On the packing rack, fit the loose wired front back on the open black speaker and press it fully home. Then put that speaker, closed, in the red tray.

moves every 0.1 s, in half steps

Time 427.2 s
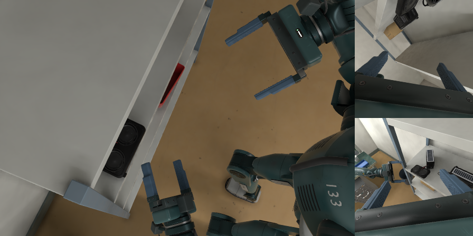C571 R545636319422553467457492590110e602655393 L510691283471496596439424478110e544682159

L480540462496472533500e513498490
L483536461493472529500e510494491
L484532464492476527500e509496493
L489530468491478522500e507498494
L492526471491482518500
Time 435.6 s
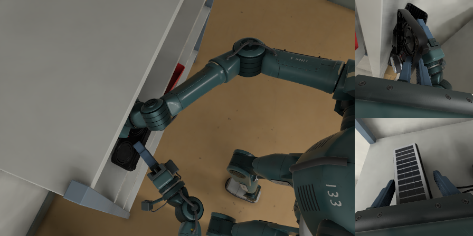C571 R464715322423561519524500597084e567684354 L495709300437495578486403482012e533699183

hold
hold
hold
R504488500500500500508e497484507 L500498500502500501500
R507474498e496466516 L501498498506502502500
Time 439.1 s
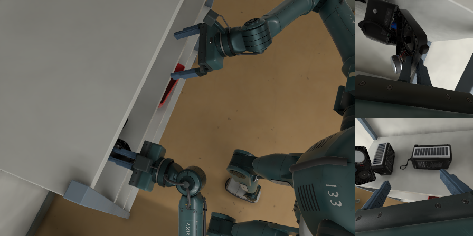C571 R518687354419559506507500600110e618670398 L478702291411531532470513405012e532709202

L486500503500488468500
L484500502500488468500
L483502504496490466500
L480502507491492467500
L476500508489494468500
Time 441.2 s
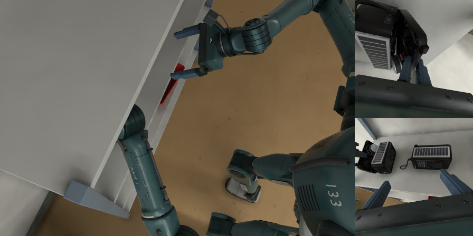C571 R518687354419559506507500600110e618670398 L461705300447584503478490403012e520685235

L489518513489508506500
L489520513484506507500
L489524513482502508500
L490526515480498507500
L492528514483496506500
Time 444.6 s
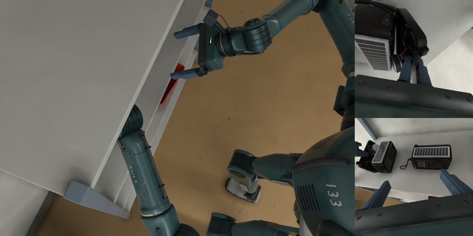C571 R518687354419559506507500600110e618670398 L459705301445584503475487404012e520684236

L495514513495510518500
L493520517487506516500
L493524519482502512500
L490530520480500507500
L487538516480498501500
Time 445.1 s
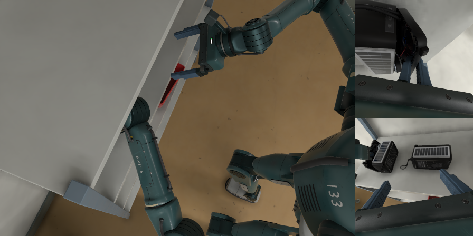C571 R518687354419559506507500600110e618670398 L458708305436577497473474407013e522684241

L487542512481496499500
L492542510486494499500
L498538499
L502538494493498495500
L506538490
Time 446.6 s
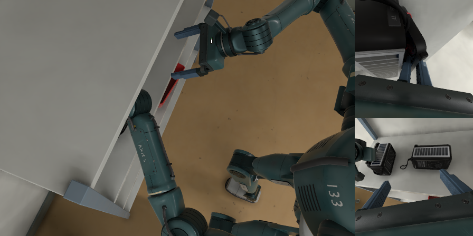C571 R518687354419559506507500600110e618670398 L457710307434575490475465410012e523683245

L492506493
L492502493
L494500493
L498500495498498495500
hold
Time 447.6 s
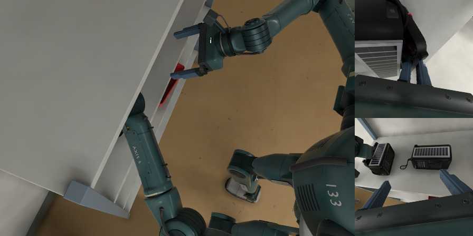C571 R518687354419559505507500600110e618670398 L456709305439579491473468409012e522681244

L504482489525502497500
L504482489523502496500
L505484491519500496500
L504488495
hold
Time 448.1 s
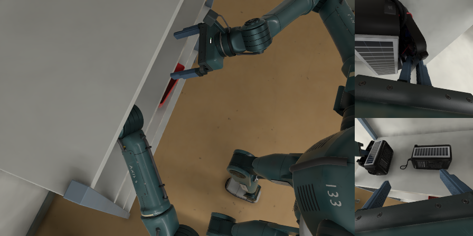C571 R518687354419559505507500600110e618670398 L457705302441581505472485405012e520685235

L500498500502500501500
hold
hold
hold
R499502497496500500500 L502496501
R496504494490500503500 L504492501
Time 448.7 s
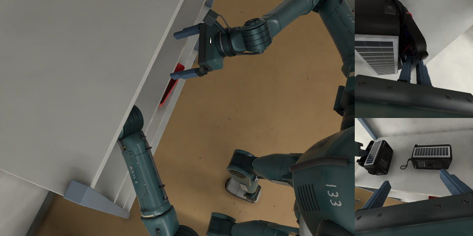C571 R518687354419559505507501600110e618670398 L457705302441581505472485405012e520685235

R494506489484502502500 L508486501
R491510486477502504500 L511482498
R486514480470502506500 L513480499500500500500
R485516479467502507500 L519480501
R483514478466502506500 L525482503
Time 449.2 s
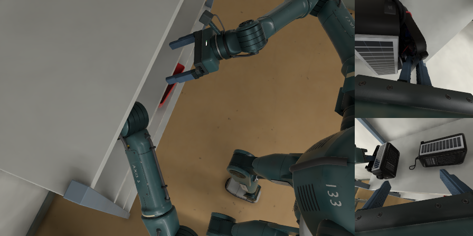C571 R515690350417555493508524597110e619674397 L461701302441581505472485405012e520684235

R483514476466502506500 L526486504
R483514476466504506500e500518496 L528490505
R483514478466504506500 L532492506
R483514476464502505500 L534492507
R483514478464502505500 L534494507
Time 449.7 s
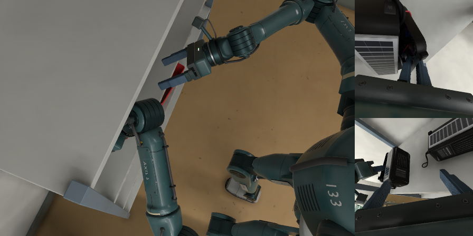C571 R510694344414546478509555583110e619680396 L469698303441581505472485405012e520684235

R483514478466502506500 L532494506
R483512478466504506500 L531494508
R485512479466504506500 L528494506
R484512481465502508500 L524494505
R483514478463502507500e498536484 L518494503
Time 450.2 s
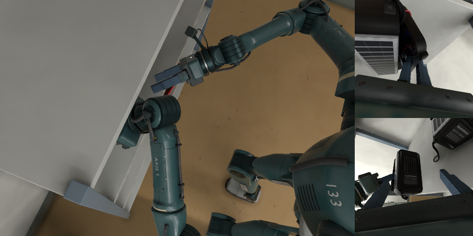C571 R505698338411532468507579560110e618690392 L476697305441581505472485405012e521686236

R483512478464504505500 L510496502500500500500
R483512478466504506500
R484512481466502506500 L502498501
R484512481466502506500
R483512483466504506500
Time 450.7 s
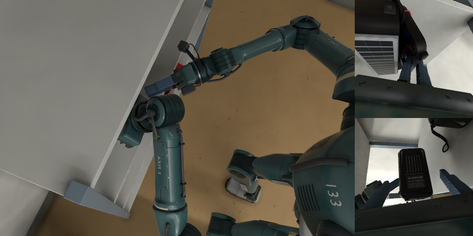C571 R500701332409515462503595531110e617702385 L478697305441581504472485405012e521686237

R485510483470504506500
R488508487474502505500
R493506491481502504500
R496504494489500502500
R497500497496500500500
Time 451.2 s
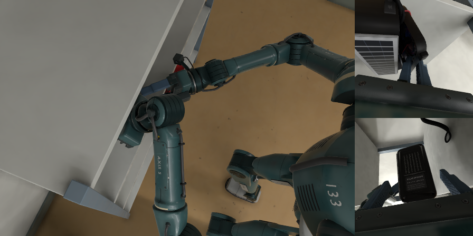C571 R498703329408504462500600510110e616711378 L478697305441581504472485405012e521686237

hold
hold
hold
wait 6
R494500498500500500494
R485500494
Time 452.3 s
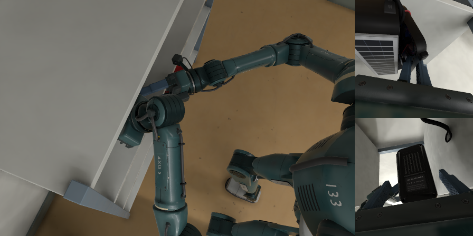C571 R497703329408504462500600509104e616711378 L478697305441581504472485405012e521686237

R475500488
R468498488
R466498487499502502500
R467500485e468500483
R467500485e466496487
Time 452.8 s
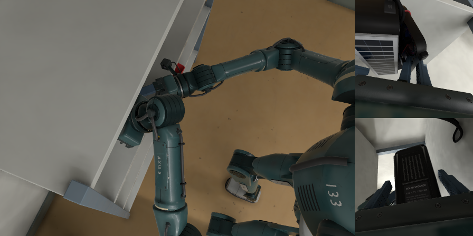C571 R489703325407503462500600509104e608712373 L478697305441581504472485405012e521686237

R468498488502500501460e470500482
R478500491502500501460e479504483
R489498496500500500460e488502491
R497498497500500500460e495502496
R499494497499500502490e496500499
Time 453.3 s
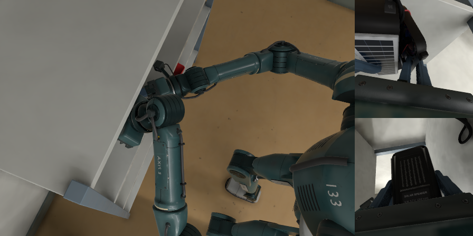C571 R484704324407504462500600510088e603712371 L478697305441581504472485405012e521686237

R499496497499500502490
R499496497499500502490
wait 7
R498496499497500501500
R498496499496500500500 L501498503498500499500
R498496499493500502500 L501496503495502502500
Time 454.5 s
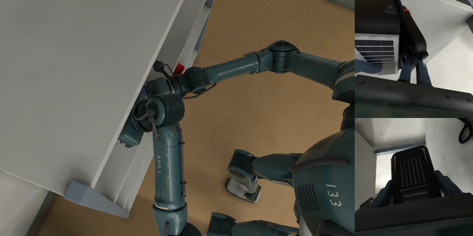C571 R483704324407503462500600509088e603712371 L477696305441580503472483405012e521685237

R498496499490500503500 L500494504490504505500
R498496499487500501500 L499492504485506505500
R497496501485500501500 L497490503483506506500
R497498501485500501500 L497490503482506508500
R497496501485500501500 L497490503482506508500
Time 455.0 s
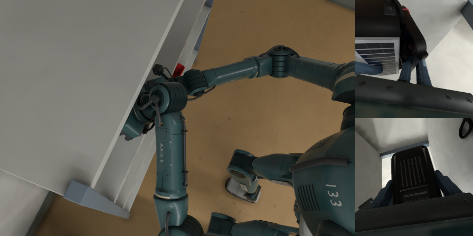C571 R483703324407498463498600499088e603715368 L477694306437577494471470409012e521681241

R497496503483500500500 L497492503483506506500
R497496503483500500500 L497494501484506507500
R497496503485500501500 L499496502486506508500
R497494503486500499500 L499498504486506508500
R496494505484500498500 L499498504487506506500
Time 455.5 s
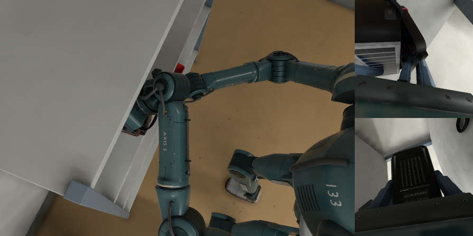C571 R482703324406492466497599485088e604717365 L476692308433572485471456415012e521677245

R497494503487500499500 L499500502490506505500
R499492504489500500500 L500502500492506503500
R499492504
L501502498497504501500
hold
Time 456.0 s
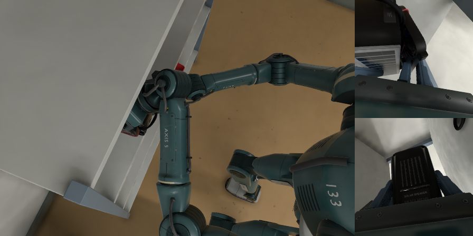C571 R482704324406491466497598480088e604718363 L476692308431571483471452417012e522676247

hold
L501502498
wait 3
R499496502 L501506498
R499500502 L500510500500502500500
R497506501 L502516501501502498500
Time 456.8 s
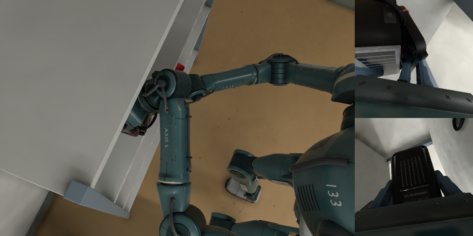C571 R482704324406491467497598480088e604719363 L476693309431571483471452417012e522676247

R497510501 L502518501499500497510
R499510502 L502516501499502497506
R500506500
L504498500
L510488502
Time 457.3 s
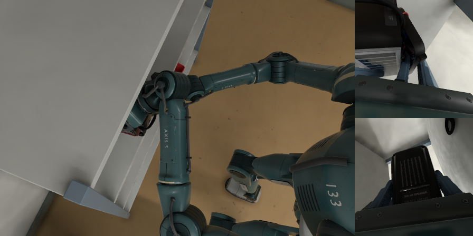C571 R482706324406490466497598479088e604718364 L476696309432571483470452418018e522677247

L516480504
L520478504
L520476504
L518476503
L514480497498506506500e492484488
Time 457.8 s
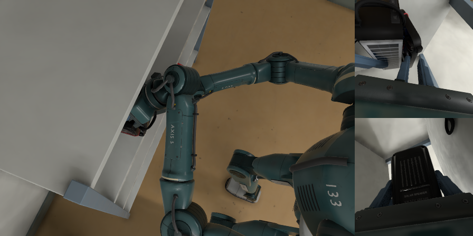C571 R482707324406490466497598479088e604718364 L481690310432571483470452418018e522675248

L508484490495514509500e487488478
L498488482489520513500
L492490477487526516500e480492452
L489492474486528518500e474470439
L489492474485528518500e476460435
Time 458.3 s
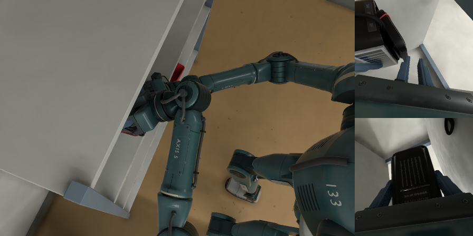C571 R482707324406490466498598479088e604718364 L481686305420560492462440429018e517671237

L489492474485528518500e483472440
L490492475486530518500e487484439
L490494475486530518500e490494436
L490496477486528518540
L492500482486528518540
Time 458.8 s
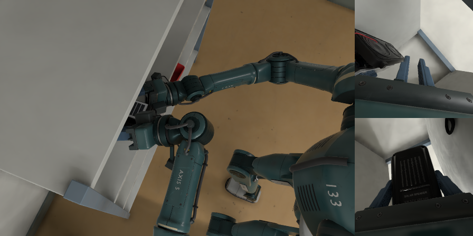C571 R482706324406490466497598479088e604718364 L478684299411545508457425450024e514666220

L492508486485530518540
L494512489485530518540
L495514490486528518540
L495516490486528518540
L495518492486530518540
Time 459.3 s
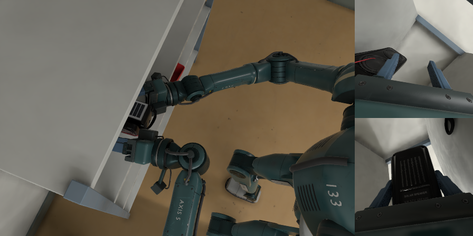C571 R482707324406490466497598479088e604718364 L477687296409533526460413471065e515666206

L495518492486530518539e508494445
L497516490486528518500e508480452
L498516493486528518500e508472458
L501518498486530518500e508472469
R500498500 L506520507486530518500e506476479
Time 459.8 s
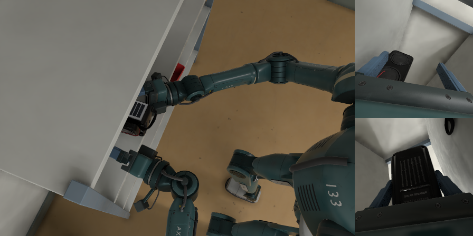C571 R482707324406490466497598479088e604718364 L476691294414521547472404492108e517661194

L511520511486528518500e503476486
L511522511486528518500
L512522513485530518500
L512524513485530518500
L512520513487528516500
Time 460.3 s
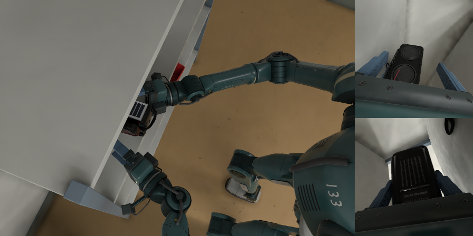C571 R482707324406490466497598479088e604717364 L479698297429515569492401513108e518659190

L512518509490524513500
L508512507492518510500
L505506504495510507500
hold
hold
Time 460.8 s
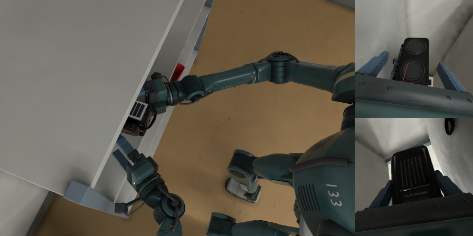C571 R482707324406490466497598479088e604717365 L481701299438514577503402520108e519661189

hold
hold
hold
L500498500
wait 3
L502500505505498498494
L506502511513496494500
L506506517520494493500
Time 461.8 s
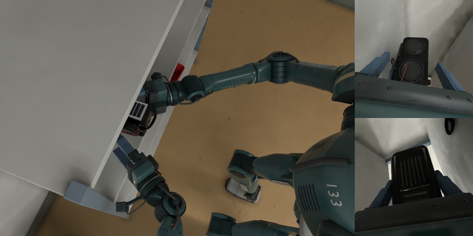C571 R482707324406490466497598479088e604717364 L482701300437512577500401515102e518662190

L507504520522494493500
L508506518523494492500
L508504518522494493500
L502504518517496496500
L496502520510498497500
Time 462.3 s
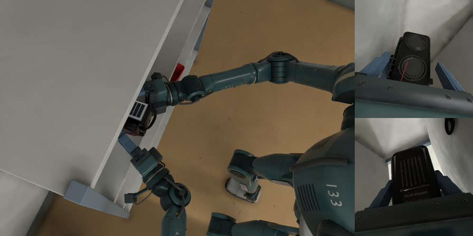C571 R482707324406490466497598479088e604717364 L483702305433501574493400496102e517672195

L490498520
L488500519501500498460
L490500513500500500460
L495500509500500500460
L496500505
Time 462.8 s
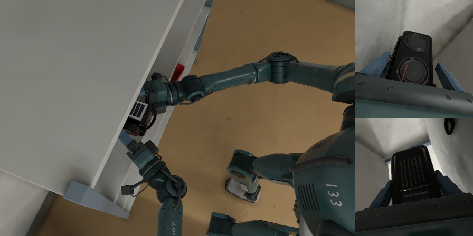C571 R482707324406490466497598479088e604717364 L481702309433500574493400494102e517672199

hold
hold
L501496498502500501460
L500494500502500501460
L500494500502500501460
R500502500 L500494500502500501460
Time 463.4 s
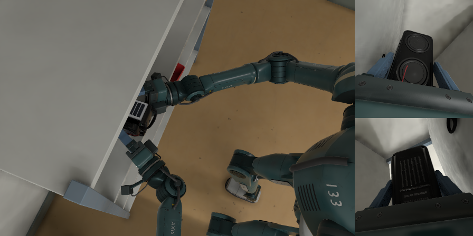C571 R482706324407489466497598478088e604717364 L480703310433501574492400494088e517673200

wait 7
L500500500500500500500
hold
hold
hold
hold
L500496500502500501510
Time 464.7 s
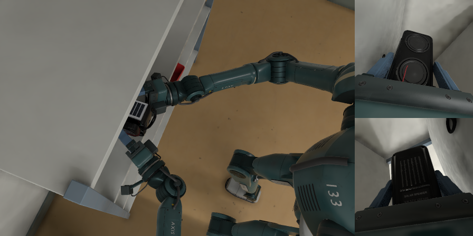C571 R482706324406489466497598478088e604717364 L480703310433501574492401494088e516672200

L500494500502500501509
L502494501501500503500
hold
hold
L500500500
L501500498
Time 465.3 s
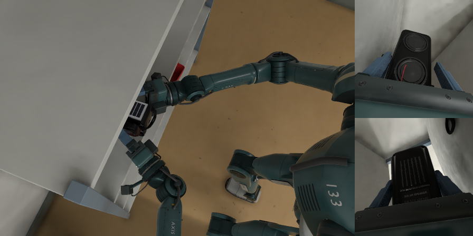C571 R482706324406490466497598479088e604717364 L480702310433500574493400494097e516672200

L500500496
L500502496
hold
hold
L501500498500500500460
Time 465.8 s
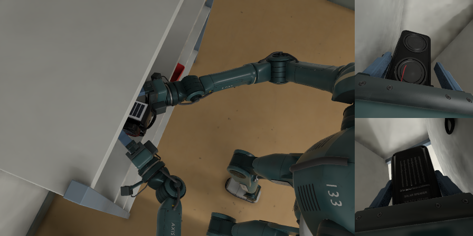C571 R482707324406490466498598479088e604717364 L480703309433500574493400494097e517673199

L501500498500500500460
L500498500500500500460
L500498500500500500490
L500498500500500500490
L500498500500500500490
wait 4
L500498500497502501500
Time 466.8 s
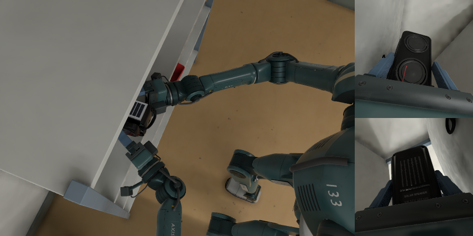C571 R482706324406490466497598479088e604717364 L480703309433501574493400494084e517673199

L500498500493504502500
L501498498488508504500
L501498498483510506500
L501500498483510506500
L501502498483508506500
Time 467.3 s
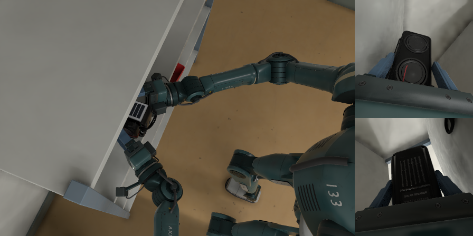C571 R482707323406490466497598479088e604718364 L480702309437507578497400506084e516667197

L503502497484508507500
L506500496487506506500
L508502495492504505500
L511502494495504502500
L514502492
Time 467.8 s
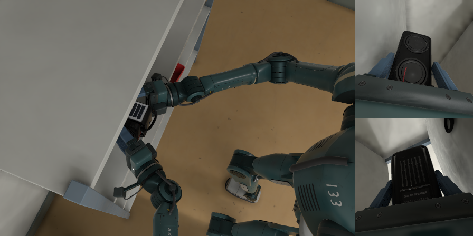C571 R482707323407490466497598480088e604718364 L481703308440513579501401517084e516663197

L516502493
L515504495
L512502496
hold
hold
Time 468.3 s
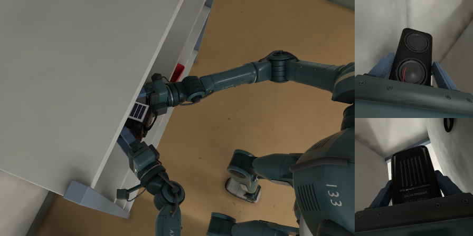C571 R482707323407490465497598480088e604717365 L483703307440513579501401517084e516663196

hold
hold
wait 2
L509504499
R495494507
hold
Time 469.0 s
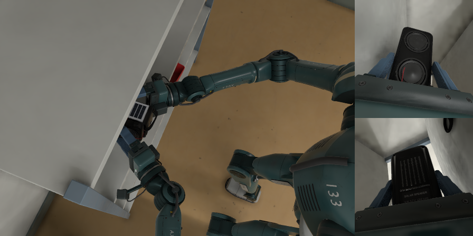C571 R483707323407490465497598480088e604717366 L483703307440513579501401517084e516663196

hold
hold
hold
hold
hold
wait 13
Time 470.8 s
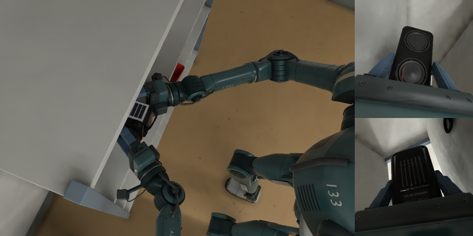C571 R483707323407490465497598480088e604717366 L483703307440513579501401517084e516663196

hold
hold
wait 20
L508502501499504502500
L512504502499506502500
L514506501500510500500
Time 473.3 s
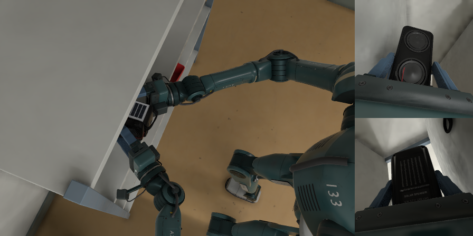C571 R483707323407490465497598480088e604717366 L483703307441512580501401517084e516663196

L516506502500512500500
L519506501501514498500
L521508502501514498500
L521510502500514500500
L523510502500514500500
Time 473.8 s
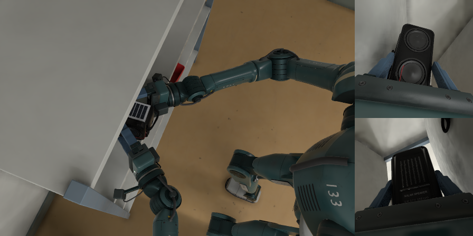C571 R483708323407490464498598481088e604716366 L484703308447511584502401514084e517665194

L523510502500514500500
L523512500498512499500
hold
hold
hold
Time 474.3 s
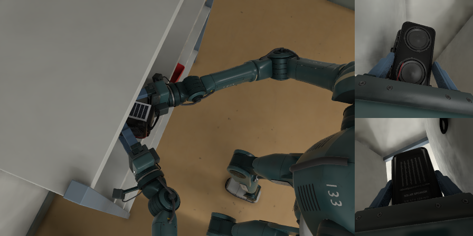C571 R483708323407491464498598481088e604716367 L485703308449510586502401513084e518666192

hold
hold
hold
hold
hold
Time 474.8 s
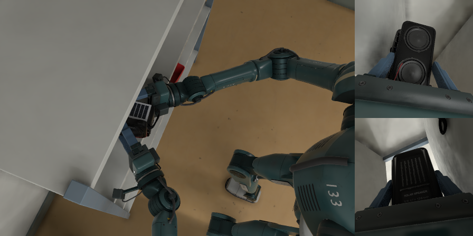C571 R483709323407491464498598482088e605716367 L485702308449509586502401512084e518666192

hold
hold
hold
hold
hold
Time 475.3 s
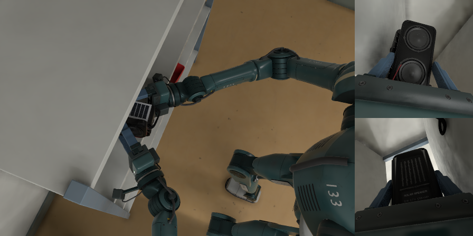C571 R484709323407491463497598482088e605716367 L485702308449509586502401512084e518666192

hold
hold
hold
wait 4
L517518500
hold
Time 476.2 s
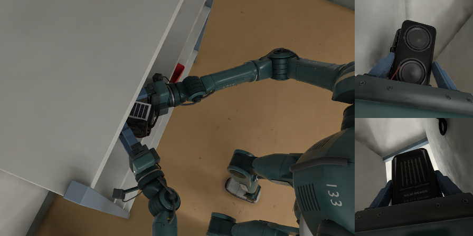C571 R483709323407491464497598482088e605716367 L485702308450509586502401512084e518666192

L515518499490508503500
L514518497486508503500
L513516494479508505500
L511516494474510505500
L508514495477514504500
